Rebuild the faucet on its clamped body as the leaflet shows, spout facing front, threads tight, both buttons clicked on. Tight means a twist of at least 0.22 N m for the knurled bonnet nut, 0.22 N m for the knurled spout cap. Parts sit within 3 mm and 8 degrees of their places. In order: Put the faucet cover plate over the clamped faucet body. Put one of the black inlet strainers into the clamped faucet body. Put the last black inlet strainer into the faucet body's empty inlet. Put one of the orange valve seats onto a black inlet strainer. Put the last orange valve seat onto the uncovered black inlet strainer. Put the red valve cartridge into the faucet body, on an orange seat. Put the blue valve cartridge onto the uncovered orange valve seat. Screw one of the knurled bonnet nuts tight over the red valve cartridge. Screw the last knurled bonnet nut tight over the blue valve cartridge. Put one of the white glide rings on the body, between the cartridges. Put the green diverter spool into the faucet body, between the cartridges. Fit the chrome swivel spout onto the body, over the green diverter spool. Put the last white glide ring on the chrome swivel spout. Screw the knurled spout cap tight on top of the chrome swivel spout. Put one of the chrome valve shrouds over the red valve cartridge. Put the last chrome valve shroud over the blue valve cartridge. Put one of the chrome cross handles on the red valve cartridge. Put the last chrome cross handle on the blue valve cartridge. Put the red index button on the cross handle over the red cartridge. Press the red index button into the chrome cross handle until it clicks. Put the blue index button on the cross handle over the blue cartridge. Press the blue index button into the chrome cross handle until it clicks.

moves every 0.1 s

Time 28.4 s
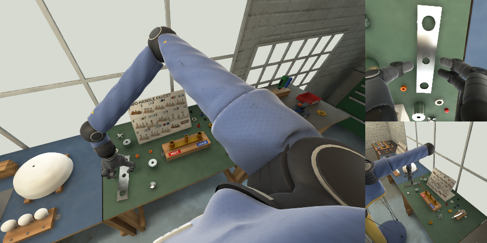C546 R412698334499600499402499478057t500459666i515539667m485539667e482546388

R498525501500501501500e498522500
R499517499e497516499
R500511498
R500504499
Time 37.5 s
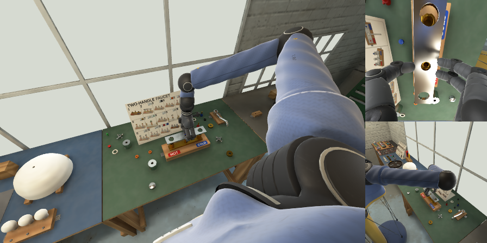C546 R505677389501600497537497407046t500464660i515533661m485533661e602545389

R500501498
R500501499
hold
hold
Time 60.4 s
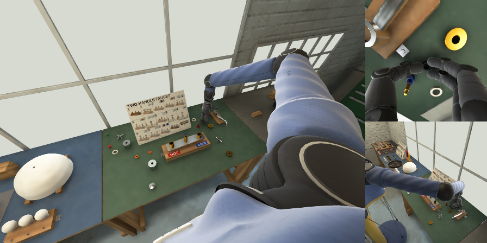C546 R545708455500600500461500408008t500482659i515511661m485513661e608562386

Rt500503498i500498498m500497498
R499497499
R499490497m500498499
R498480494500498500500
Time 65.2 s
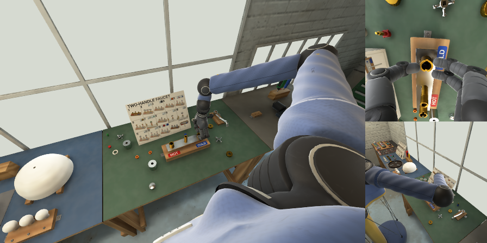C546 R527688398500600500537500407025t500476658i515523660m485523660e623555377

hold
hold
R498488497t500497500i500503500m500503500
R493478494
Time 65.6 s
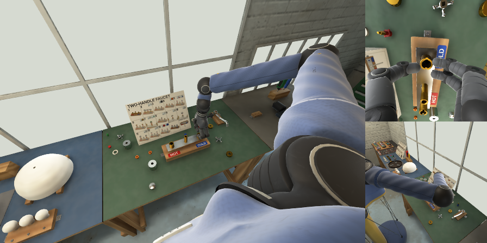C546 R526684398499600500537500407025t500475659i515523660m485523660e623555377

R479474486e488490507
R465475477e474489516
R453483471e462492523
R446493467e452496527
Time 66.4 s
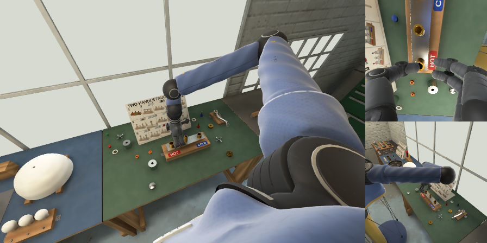C546 R485677375500600500537500407028t500474659i515525660m485524660e586549395

R441508478e433506516
R440510481e433506513
R440513485
R439515489
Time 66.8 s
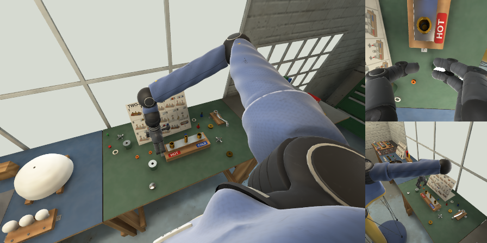C546 R459684368500600500537500407028t500474659i515525660m485525660e555552402

R441519492e441515502
R440518496
R443519497
R446519497
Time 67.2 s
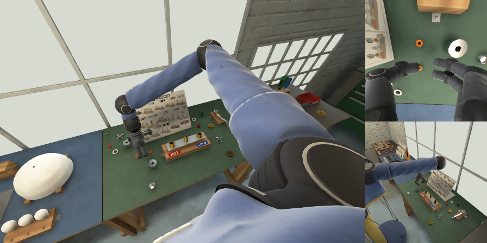C546 R433691366500600500537500407028t500474659i515525660m485525660e528558401

R456519498
R468517498
R482515499e481510495
R493512499e491508497
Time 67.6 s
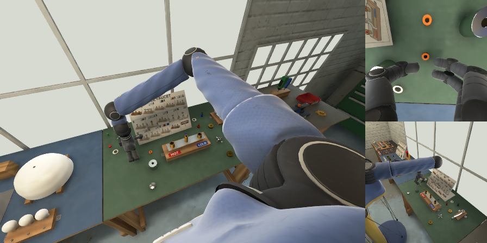C546 R421700366500600500537500407028t500474659i515525660m485525660e513565398

R498505499
hold
hold
R500499499
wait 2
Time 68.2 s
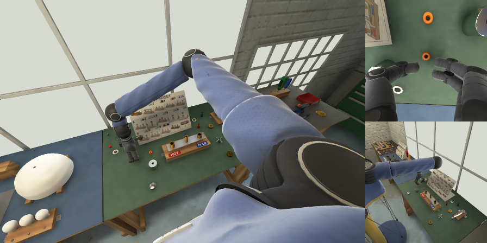C546 R421701366499600500537500407028t500474659i515525660m485525660e512566398

hold
hold
R500499499
hold
R501499499
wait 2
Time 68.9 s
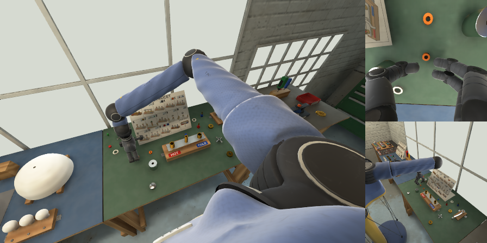C546 R421701366499600500537500407028t500474659i515525660m485525660e513566398

hold
R503506501
R507514502
R507517502
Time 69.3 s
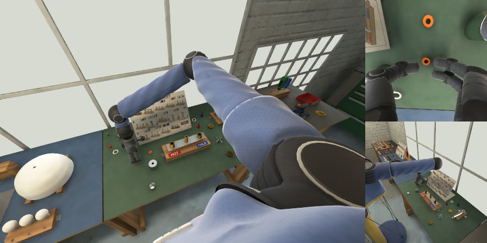C546 R423706367500600500537500407028t500474659i515525660m485525660e514568398

R505515501
R502512500500499500500
R501510499
hold
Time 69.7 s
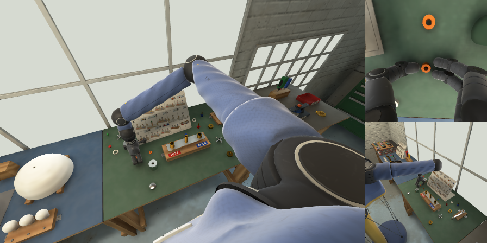C546 R424711367500600500538500407028t500474658i515525660m485524660e514572398

R499500499
hold
hold
R500496499t500506500i500496500m500495500
R500492499
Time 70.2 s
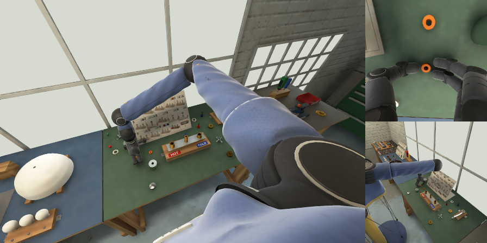C546 R424710368500600500538500407023t500477658i515523660m485522660e514572398

Rt500505500i500495500m500495500
Rt500503500i500495500m500495500
Rt500502500i500496500m500495500
Rt500502500i500495500m500495500
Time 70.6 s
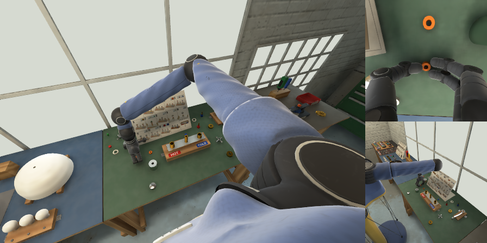C546 R424709368500600500538500407013t500481659i515518660m485516660e515571398

Rt500503500i500495500m500495500
Rt500504500i500495500m500495500
Rt500504500i500495500m500495500
Rt500500499i500499500m500500499
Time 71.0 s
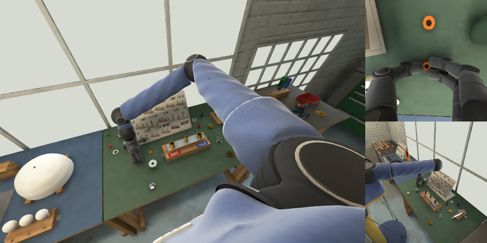C546 R424709368500600500538500407008t500483660i515514661m485513661e515571398

Rt500502498i500498499m500499499
Ri500498498m500498498
Rt500504499i500497499m500497499
R500497499
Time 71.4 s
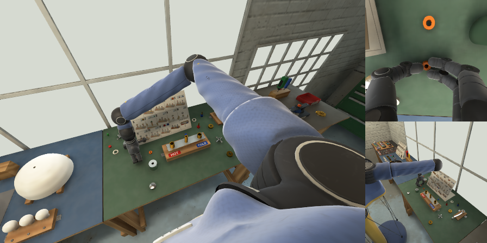C546 R424709368500600500538500407008t500483659i515513660m485513660e515571398

R504489499
R510481500t500503498i500497498
R523474503e523481506
R536470506
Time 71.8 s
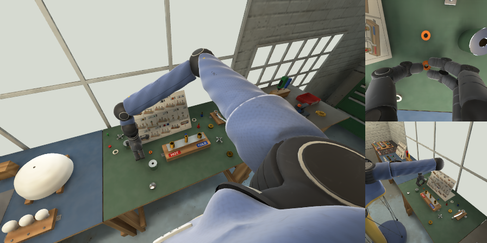C546 R432700369499600500538501407008t500483659i515513660m485513660e521566400

R546470508
R552472509
R555473509
R553474509e557482500
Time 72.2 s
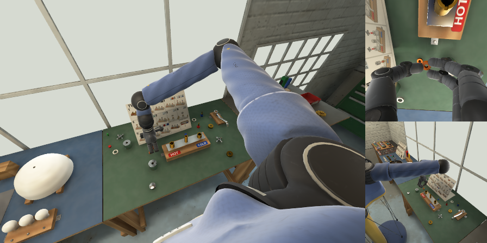C546 R454689373499600500538501407008t500483659i515513660m485513660e545557402

R551476508
R547478508
R540484507e543490493
R532490505
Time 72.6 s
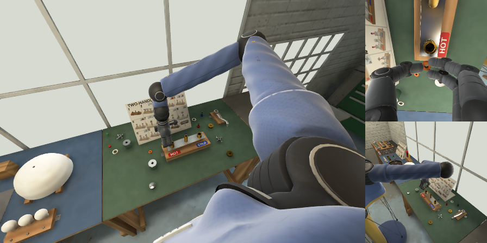C546 R473679377499600500538501407008t500483659i515513660m485513660e568549400

R520498503
R509503501
R503504499
R500501499
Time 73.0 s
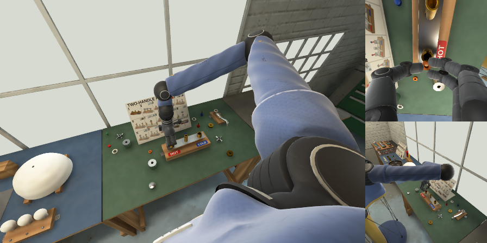C546 R478680378500600500538500407008t500483659i515513660m485513660e574549398

hold
hold
hold
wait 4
R504501499
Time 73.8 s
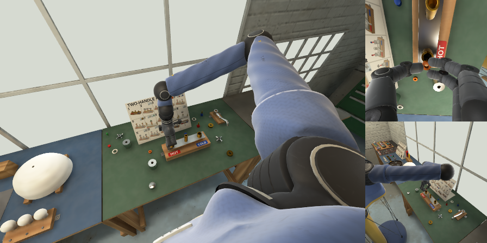C546 R478680378500600500538500407008t500483659i515513660m485513660e574549399

R508503500
R509504501
R507503501
R503502500
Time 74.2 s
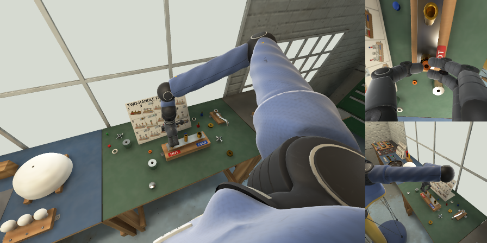C546 R481682379500600500538500407008t500483659i515513660m485513660e577551398

R500502499
R499503498
R500503498
R500503499
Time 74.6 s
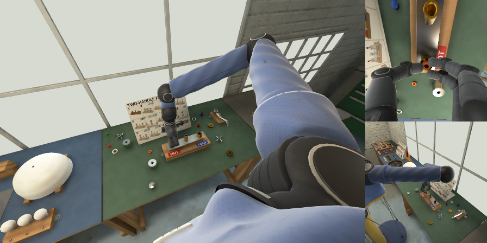C546 R481684379500600500538500407008t500483659i515513660m485513660e577552398

R500503499
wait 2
Rt500503499i500498499m500498499
Rt500501500i500499500m500499500
Rt500499500i500501500m500501500
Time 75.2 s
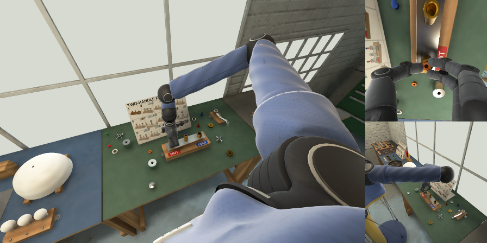C546 R481685379500600500538500407008t500483659i515513660m485513660e577552398

Rt500497500i500502500m500502500
Rt500496500i500504500m500504500
Rt500495500i500506500m500506500
Rt500493501i500508500m500509500
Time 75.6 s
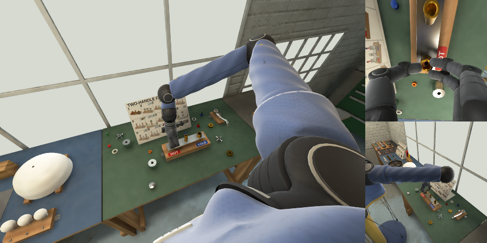C546 R481685379500600500538500407016t500479658i515517660m485517660e577552398

Rt500494501i500508500m500509500
Rt500495501m500507501
Rt500501500i500502501m500503501
Ri500499500m500499500
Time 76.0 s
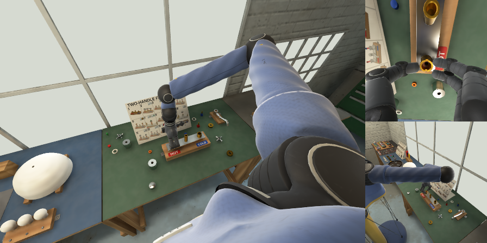C546 R481685379500600500538500407027t500475659i515524660m485524660e577552398

Ri500498500
Rt500502500m500498500
Rm500498500
hold
R499497498t500497500i500503500m500502500
R497489498m500503500
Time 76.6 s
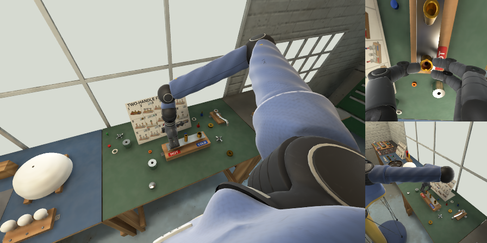C546 R481685379500600500538500407023t500476659i515522660m485522660e577552398

R493482498500498500500i500502500
R480485496500492500500
R466494493500487499500e463496507
R455508492500483499500e450501509
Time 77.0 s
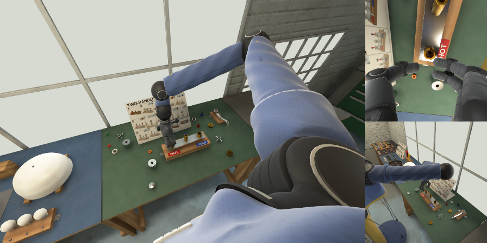C546 R472679378500600500548500412028t500474659i515524660m485525660e567548400

R448520492500480500500e442510507
R447525492501480500500e442514506
R453527491501482500500e449518503
R461522493500485501500
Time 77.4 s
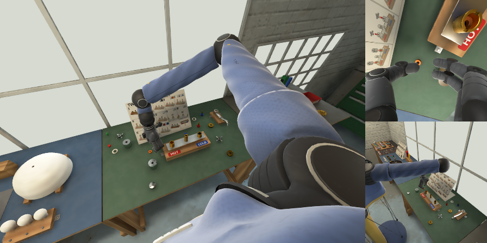C546 R451690375501600500571499430028t500474659i515524660m485525660e542554402

R473524494500489501500
R484517497501494501500
R494512498501497501500
R499506498
